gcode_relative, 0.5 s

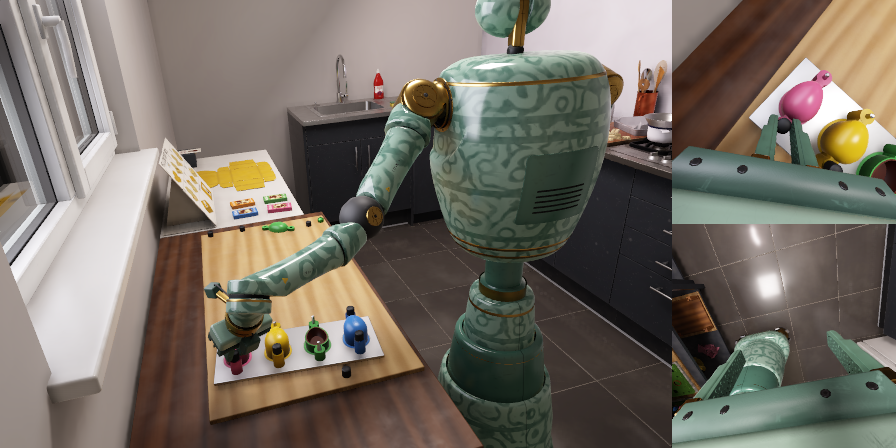R 435 -282 103, 0 0 -100, 0 -100 0, 110. L -163 734 73, 46 22 -86, 41 -91 -1, 18. Base. Camera -986 705 695, 89 -22 -40, -27 -96 -6

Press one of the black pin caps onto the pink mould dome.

T2 G91 G1 X0.1 Y-0.2 Z-1.1 A0.0 B0.0 C0.0 S7.3
